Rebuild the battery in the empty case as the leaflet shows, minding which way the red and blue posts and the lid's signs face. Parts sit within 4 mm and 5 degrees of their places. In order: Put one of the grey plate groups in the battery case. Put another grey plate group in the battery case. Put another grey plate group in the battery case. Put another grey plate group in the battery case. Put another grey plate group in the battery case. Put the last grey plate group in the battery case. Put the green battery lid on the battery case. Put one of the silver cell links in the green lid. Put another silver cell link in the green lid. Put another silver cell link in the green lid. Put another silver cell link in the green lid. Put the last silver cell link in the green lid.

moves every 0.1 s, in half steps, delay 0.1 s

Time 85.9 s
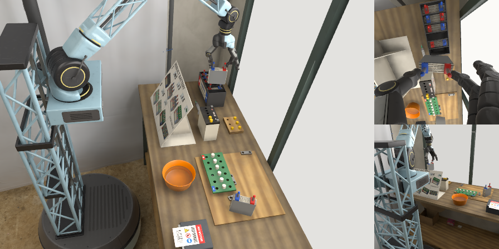C543 R564713608501600500600499503066t500453676i530594676m500542678r470595676e479588552

R501520582502478499500
R500534555502486499500
R501544534502492499500
R498544513
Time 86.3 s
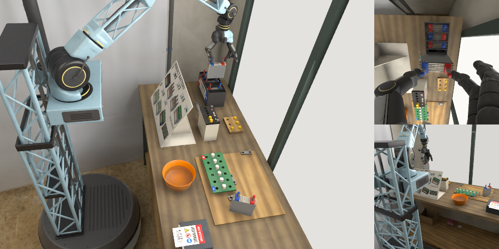C543 R564718626501600500598499519066t500453676i530594676m500543678r470595676e482599561

R499536504
R497524499
R499512498
hold
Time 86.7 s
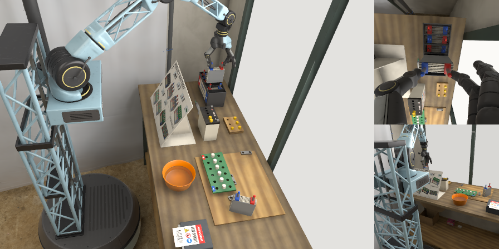C543 R564727629501600500598499520066t500453676i530594676m500543678r470595676e484604564

hold
hold
hold
hold
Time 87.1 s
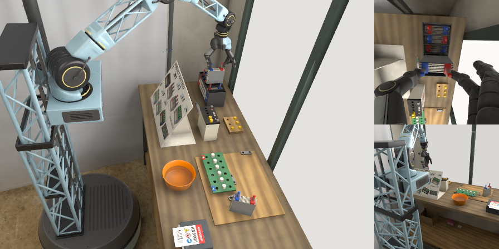C543 R564728628501600500598499520066t500453676i530594676m500543678r470595676e485604564

hold
hold
R498498501
R498502501
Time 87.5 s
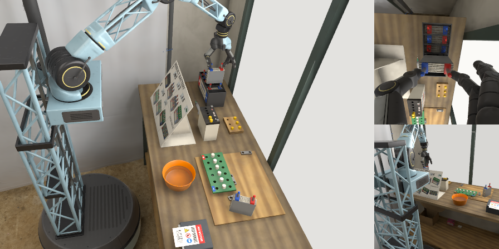C543 R564728628501600500598499520066t500453676i530594676m500543678r470595676e485604564

R497506499
R499508498
R499510498
R499514498
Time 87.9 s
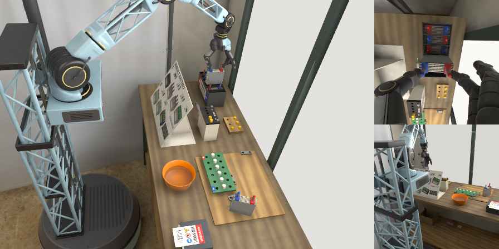C543 R564730629501600500598499520066t500453676i530594676m500543678r470595676e485605564

R499524498
R500534500
R500550500
R497562499
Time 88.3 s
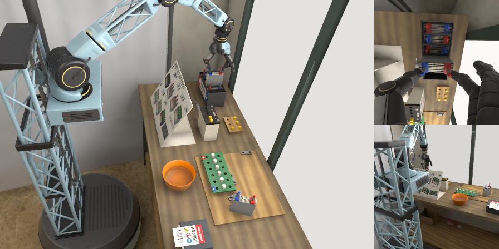C543 R564737628501600500598499520066t500453676i530594676m500543678r470595676e486608565

R497566499
R499558498
R500544500
R499532498
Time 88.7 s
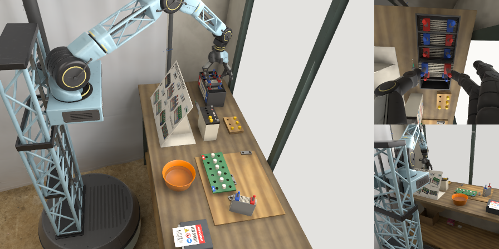C543 R564751629501600500598499520066t500453676i530594676m500543678r470595676e489616568

R499518498
R497514499t500520497m500471493
Rt500507499m500490498
Rt500499500m500501500
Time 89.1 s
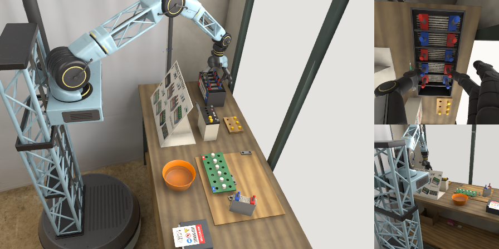C543 R564757628501600500598499520067t500453676i530594676m500543678r470595676e491620569

hold
Rt500499500
Rm500499500
Rt500497500i500502499m500502500r500502499
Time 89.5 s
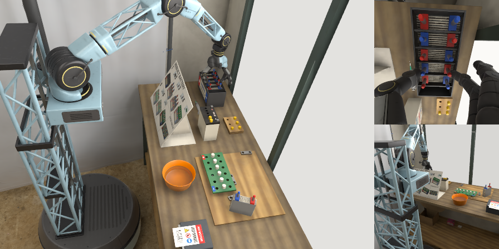C543 R564757628501600501598499520071t500451676i530594676m500545678r470595676e491620569

R500500500t500494500i500511495m500507500r500511494
Rt500491499i500520489m500512499r500519490
Rt500486500i500527482m500508500r500527482
Rt500493500
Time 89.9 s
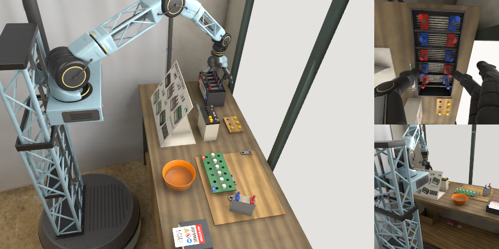C543 R564757629501600501598499520082t500446676i530605671m500551678r470605671e491620569

Rt500500501
Rt500499500i500504497m500494500
Rt500501500m500499500
R499490498t500503500
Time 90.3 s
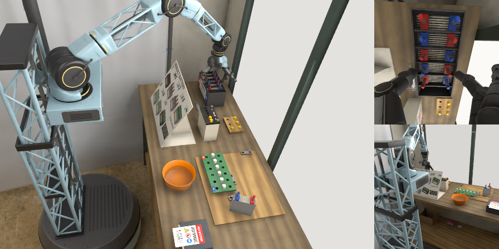C543 R564757629501600501598499520092t500439676i530624657m500554678r470622660e491620569

R499476498m500503500r500504496
R501458496t500504500m500501500
R501450489
R502452470500502500500
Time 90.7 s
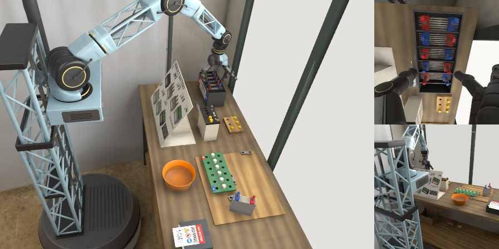C543 R564753628501600501598499520089t500442676i530625657m500554678r470622659e490617568

R502464442500504500500
R505476414500506500500r500504496
R507486390501506502500
R509490379501508502500
